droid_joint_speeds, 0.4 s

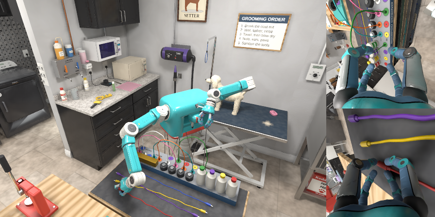R joints 69 85 -99 71 88 -94 12, 304 -692 929, -57 -34 -75, 82 -33 -47, 25, tips 0 -19 123, 20 0 123, 0 20 123, -20 0 123. L joints 124 39 -76 114 -81 55 -88, 323 -92 1211, 28 -53 -80, -88 18 -43, 44, tips 0 29 123, 29 0 123, 0 -29 123, -29 0 123. Torso joints 468. Base. Camera 1127 -845 1923, -77 42 -48, 49 87 -1

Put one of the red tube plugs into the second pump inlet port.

[0.01, 0.01, 0.00, 0.03, -0.01, 0.00, 0.00, 0.91, 0.000, 0.016, 0.000, -0.009, 0.000, 0.000, 0.000, -0.009, 0.000, 0.012, 0.000, 0.000, 0.00, 0.00, 0.00, 0.00, 0.00, 0.00, 0.00, 0.65, 0.000, 0.000, 0.000, 0.000, 0.000, 0.000, 0.000, 0.000, 0.000, 0.000, 0.000, 0.000, 0.000, 0.000, 0.000, 0.000]
